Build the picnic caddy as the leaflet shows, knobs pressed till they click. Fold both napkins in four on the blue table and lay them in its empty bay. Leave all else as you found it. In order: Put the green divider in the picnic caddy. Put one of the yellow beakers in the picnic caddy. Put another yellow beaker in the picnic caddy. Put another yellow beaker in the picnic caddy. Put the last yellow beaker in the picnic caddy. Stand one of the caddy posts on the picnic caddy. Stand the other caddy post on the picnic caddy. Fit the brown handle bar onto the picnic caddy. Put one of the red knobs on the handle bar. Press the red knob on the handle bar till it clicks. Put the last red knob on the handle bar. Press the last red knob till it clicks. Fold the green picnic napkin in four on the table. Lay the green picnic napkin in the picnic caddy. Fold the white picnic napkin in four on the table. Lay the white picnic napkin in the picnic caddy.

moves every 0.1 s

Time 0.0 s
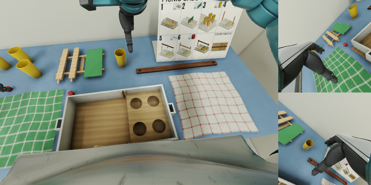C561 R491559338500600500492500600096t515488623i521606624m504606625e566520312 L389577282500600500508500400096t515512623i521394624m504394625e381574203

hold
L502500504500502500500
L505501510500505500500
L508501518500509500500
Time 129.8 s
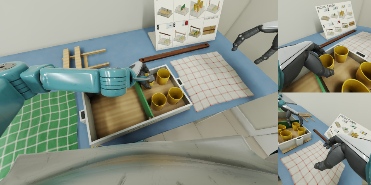C561 R599570330473594478437500578070t515504624i521589625m504590625e633532253 L509595321553585506511500401062t515492624i521416625m503413626e413561294

L495467500501501501500t500494500i500505500m501505500e495478507
L487471503502504503500m501505500
L479480508503508505500i500505500m500505500
L472489511504511506500t500496500i500505500m500505500
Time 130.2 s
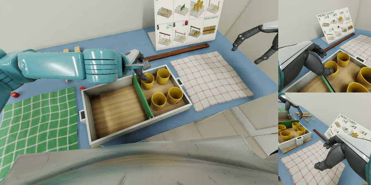C561 R599571330473594478437500578070t515504624i521589625m504590625e633532253 L503583322550587505505504400052t515487624i521420625m504419626e408552295

L467495513504512507500t500499500i500501500m500501500
L466496514505512508500t500495500i500504500m500502500
L466496514505513508500t500501500i500501500
L466497513505513508500t500497500i500503500m500503500e471482481
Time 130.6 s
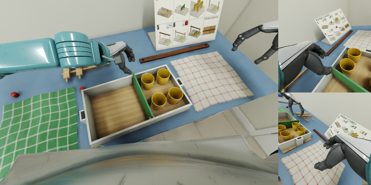C561 R599570330473594478437500578070t515504624i521589625m504590625e633532253 L489581328540592503485510402046t515483624i521424625m504421626e393546288

L466497513505512508500t500499500i500500499e474482481
L467496514505512508500t500497500i500502500
L467496514505513508500t499500500i500499500
L466497513505513508500
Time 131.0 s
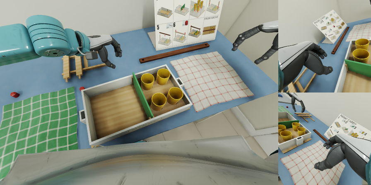C561 R599570330473594478437500578070t515504624i521589625m504590625e633532253 L474580334530595504466515407043t515482624i521425625m504424626e383539280

L466497513505513508500t500501500
L466497513505513508500
L467498513505513508500
L467501513505512508500
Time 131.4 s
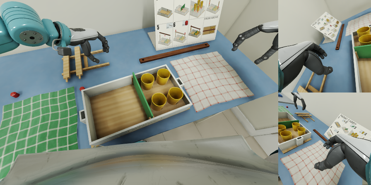C561 R599570330473594478437500578070t515504624i521589625m504590625e633532253 L459579339520598506447516417044t515483624i521424625m504424626e378535273

L468506513505512509500
L470512513505513509500
L471517513505513508500e497501495
L471519514506513508500
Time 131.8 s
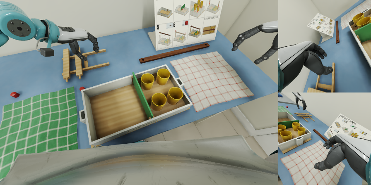C561 R599570330473594478437500578070t515504624i521589625m504590625e633532253 L445584345510599511431514429044t515483624i521424625m504424626e376536270

L471518514506513509500
L471519513505513509500
L471519513505513508500
L471519513505513508500
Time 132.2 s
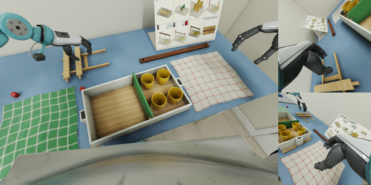C561 R599571330473594478437500578070t515504624i521589625m504590625e633532253 L432592352501598518417510445044t515483624i521424625m504424626e376539270

L471519513505513509500
L471519513506513509500
L473521513505512508500
L476523512505511507500
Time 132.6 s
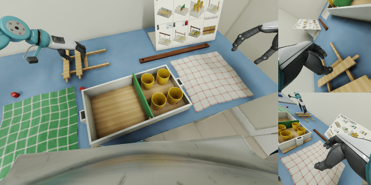C561 R599571330473594478437500578070t515504624i521589625m504590625e633532253 L419600358493596525408503462044t515483624i521424625m504424626e378544272

L483526510504508505500
L490529507502504503500
L496527505e507510506
L498521504e506506506
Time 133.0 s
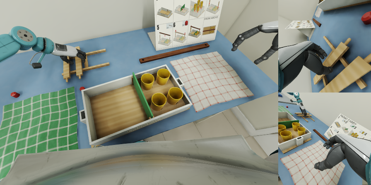C561 R599571330473594478437500578070t515504624i521589625m504590625e633532253 L414612361491595529405500469044t515483624i521424625m504424626e381549275

L499512503
L500505501
hold
hold
Lt500495500i500505500m500506500
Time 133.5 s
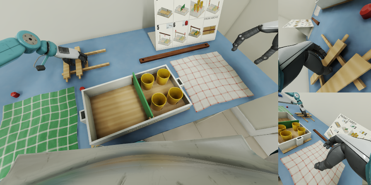C561 R599571330473594478437500578070t515504624i521589625m504590625e633532253 L414615362490595530405500469044t515483624i521424625m504424626e382550276

hold
Li500505500m500506500
Lt500496500i500505500m500506500
Lt500497500i500505500m500506500
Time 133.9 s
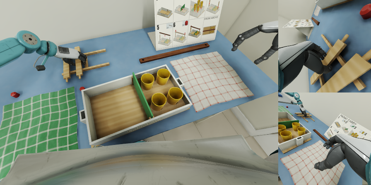C561 R599571330473594478437500578070t515504624i521589625m504590625e633532253 L414615362490595530405500469033t515478624i521430625m504431626e382550276

Lt500496500i500505500m500506500
Lt500496500i500505500m500506500
Lt500501500i500505500m500500499
L500501500t500499500i500501500m500502499
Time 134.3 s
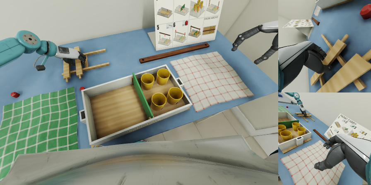C561 R599571330473594478437500578070t515504624i521589625m504590625e633532253 L414615362490595530405500469027t515477625i521435626m504435626e382550276

Lt500492498i500503499m500503498
Lt501485497i500506498m500505499
Lt501482496i500508497m500506498
Li500509497
Lm500507498
hold
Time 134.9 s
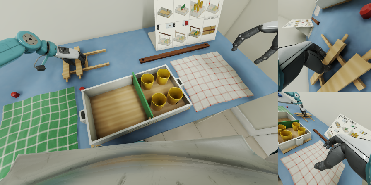C561 R599571330473594478437500578070t515504624i521589625m504590625e633532253 L414615362490595530405500469025t515475624i522435625m504436625e382550276

hold
L500492499
L501483499
L501474498
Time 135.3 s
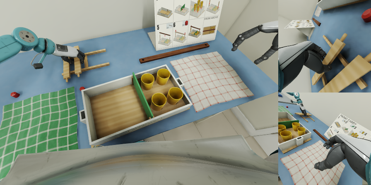C561 R599571330473594478437500578070t515504624i521589625m504590625e633532253 L414611361490595530405500469025t515476624i522436625m504436626e381549275

L503469497
L506470496498497497500
L509476496497495494500
L511480496496494493500
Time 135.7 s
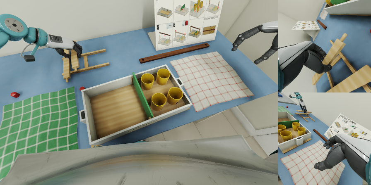C561 R599571330473594478437500578070t515504624i521589625m504590625e633532253 L417599360494596526407504464025t515476624i522436625m504436626e379544273

L514483495496494492500
L516484494496493491500
L515484494496493491500
L515484494496493491500e497493498
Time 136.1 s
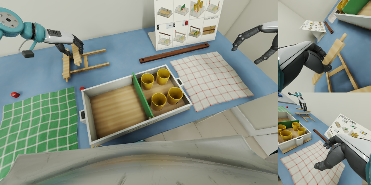C561 R599571330473594478437500578070t515504624i521589625m504590625e633532253 L424592357504598520412513454025t515476624i522436625m504436626e377542272

L516484495496493491500
L516484494496493491500
L515484494496493491500
L515484494496493491500
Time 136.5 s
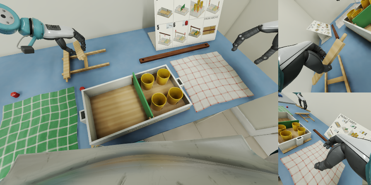C561 R599571330473594478437500578070t515504624i521589625m504590625e633532253 L431585354515598515420521444025t515476624i522436625m504436626e376540270

L516485494496493491500
L515485494496493491500
L515485494496493491500
L515485494496493491500
